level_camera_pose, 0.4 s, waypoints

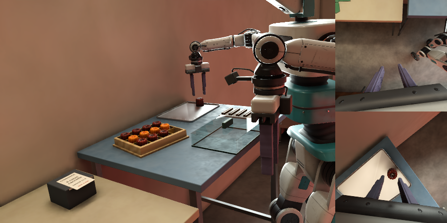R 136 423 1783, 0 100 -1, 99 0 11, 49. L 199 339 669, 0 100 0, 47 0 88, 50. Base. Camera 508, -3 28 96, 99 10 0
R534606696500600499599500511049 L550585417500600500547500588050 B500500500

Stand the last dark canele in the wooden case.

R535609698500600500599500512049
